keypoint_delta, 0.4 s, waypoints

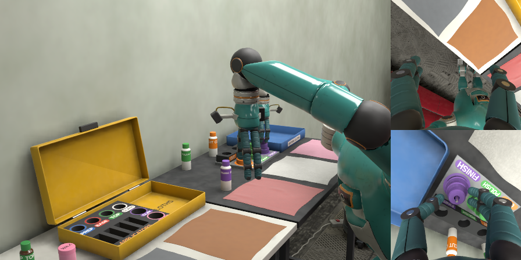R 265 518 1907, -1 100 1, 9 1 -100, 44, tips 0 -31 146, 12 30 147, -12 30 147. L 111 350 1061, 0 100 0, -9 0 100, 126, tips 0 75 145, 12 -74 147, -12 -74 147. Base. Camera 597, -1 24 97, 100 3 0

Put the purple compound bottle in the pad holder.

R492452481497500509499499489t500496500i500504500m500504500 L500500500 B500500500
